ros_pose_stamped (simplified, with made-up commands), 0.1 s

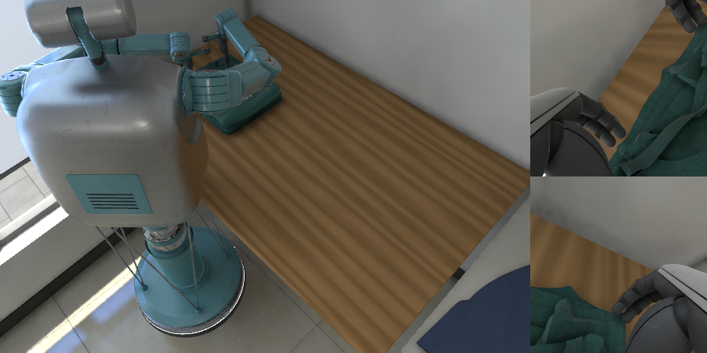R 639 -179 872, -7 -2 -100, 96 28 -7, 56, tips 15 11 124, 21 82 125, 4 82 126. L 518 -54 872, -6 -4 -100, -89 -45 7, 54, tips 15 -12 125, 21 -82 125, 4 -82 125. Base. Camera -694 -447 1888, 59 7 -80, 4 -100 -6
right_pose: {position: {x: 0.6394, y: -0.1794, z: 0.8722}, orientation: {x: -0.599, y: -0.800, z: 0.029, w: 0.024}}
right_gripper: {position: 0.0556}
right_thumb: {thumb_x: 0.0148, thumb_y: 0.0115, thumb_z: 0.1243}
right_index: {index_x: 0.0207, index_y: 0.0817, index_z: 0.1253}
right_middle: {middle_x: 0.0041, middle_y: 0.0825, middle_z: 0.1256}
left_pose: {position: {x: 0.5177, y: -0.0539, z: 0.8721}, orientation: {x: 0.851, y: -0.524, z: -0.018, w: 0.033}}
left_gripper: {position: 0.0542}
left_thumb: {thumb_x: 0.0150, thumb_y: -0.0125, thumb_z: 0.1246}
left_index: {index_x: 0.0212, index_y: -0.0816, index_z: 0.1254}
left_middle: {middle_x: 0.0039, middle_y: -0.0817, middle_z: 0.1253}
base: {forward: 0.0000, left: 0.0000, turn_left: 0.000}

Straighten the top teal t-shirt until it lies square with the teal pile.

right_pose: {position: {x: 0.6375, y: -0.1788, z: 0.8648}, orientation: {x: -0.599, y: -0.800, z: 0.029, w: 0.024}}
right_gripper: {position: 0.0553}
right_thumb: {thumb_x: 0.0149, thumb_y: 0.0113, thumb_z: 0.1243}
right_index: {index_x: 0.0207, index_y: 0.0810, index_z: 0.1252}
right_middle: {middle_x: 0.0041, middle_y: 0.0826, middle_z: 0.1256}
left_pose: {position: {x: 0.5167, y: -0.0544, z: 0.8651}, orientation: {x: 0.851, y: -0.524, z: -0.018, w: 0.033}}
left_gripper: {position: 0.0543}
left_thumb: {thumb_x: 0.0151, thumb_y: -0.0122, thumb_z: 0.1246}
left_index: {index_x: 0.0212, index_y: -0.0821, index_z: 0.1254}
left_middle: {middle_x: 0.0039, middle_y: -0.0819, middle_z: 0.1253}
base: {forward: -0.0002, left: -0.0002, turn_left: 0.000}
